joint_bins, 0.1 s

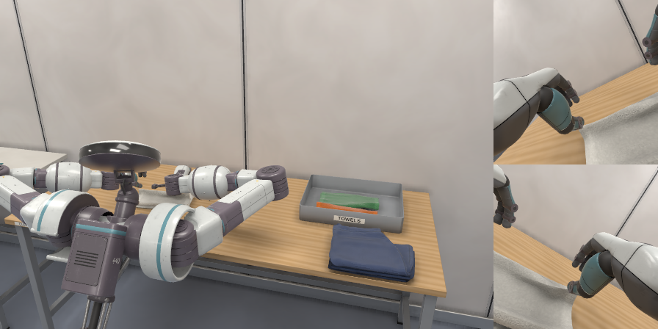R joints 131 28 -101 118 13 -78 100, 800 94 897, 59 14 -80, 80 9 60, 37, tips 21 29 153, 30 86 154, 6 87 154. L joints -37 107 65 127 9 -56 97, 787 320 899, 61 0 -79, -79 -10 -61, 37, tips 21 -30 153, 30 -86 154, 6 -87 154. Torso joints 252. Base. Camera -904 -743 1799, 88 27 -40, 28 -96 -2

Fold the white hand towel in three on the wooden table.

129 128 131 126 142 130 123 83 128 128 128 128 128 128 128 128 128 133 130 127 126 144 128 119 86 128 128 128 128 128 128 128 128 128 128 128 128 128
